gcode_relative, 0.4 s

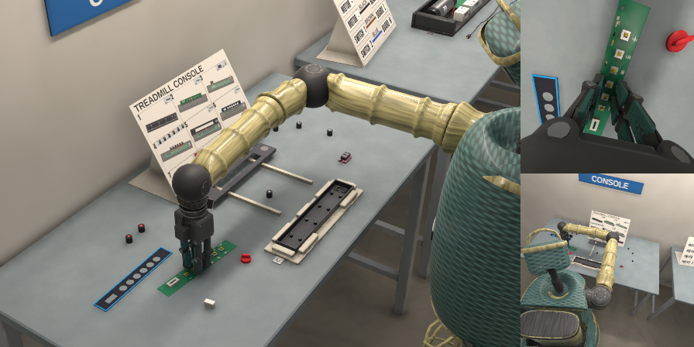R 726 161 25, 0 0 -100, -94 35 0, 24. Base. Camera 136 1309 1171, 29 -77 -57, -94 -35 0

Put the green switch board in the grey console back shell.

G91 G1 X-0.3 Y-0.2 Z-0.9 A0.1 B0.1 C0.0 S23.9
